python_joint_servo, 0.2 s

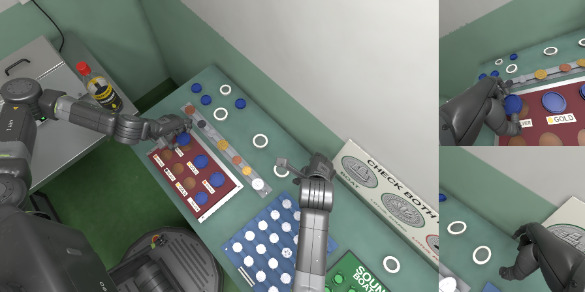R joints 72 29 -68 72 60 -56 37, 645 -112 82, -4 24 -97, 99 16 0, 48, tips 15 4 124, 15 90 124, 6 43 74, -10 40 66, -21 39 59. L joints 62 66 -81 125 33 -62 90, 442 235 41, 6 -24 -97, -97 -25 0, 27, tips 16 -18 107, 17 -76 108, 6 -44 67, -10 -41 60, -21 -40 54. Torso joints 279. Base. Camera 337 -203 911, 19 35 -92, 76 -64 -9
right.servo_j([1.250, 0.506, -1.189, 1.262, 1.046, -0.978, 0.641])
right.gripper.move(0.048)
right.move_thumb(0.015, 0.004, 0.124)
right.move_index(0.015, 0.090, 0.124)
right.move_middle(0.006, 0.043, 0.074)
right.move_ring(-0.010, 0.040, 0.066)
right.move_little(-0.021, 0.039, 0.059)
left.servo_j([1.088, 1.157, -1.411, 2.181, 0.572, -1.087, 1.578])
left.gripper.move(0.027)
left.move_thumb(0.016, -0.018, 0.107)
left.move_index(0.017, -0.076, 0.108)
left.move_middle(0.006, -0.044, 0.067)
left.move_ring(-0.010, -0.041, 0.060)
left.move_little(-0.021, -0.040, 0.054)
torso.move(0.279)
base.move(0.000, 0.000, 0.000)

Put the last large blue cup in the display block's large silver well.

right.servo_j([1.250, 0.507, -1.189, 1.263, 1.045, -0.978, 0.642])
right.move_thumb(0.015, 0.004, 0.123)
left.servo_j([1.071, 1.130, -1.416, 2.175, 0.541, -1.097, 1.599])
left.gripper.move(0.012)
left.move_thumb(0.016, -0.020, 0.106)
left.move_index(0.016, -0.073, 0.108)
left.move_middle(0.006, -0.044, 0.068)
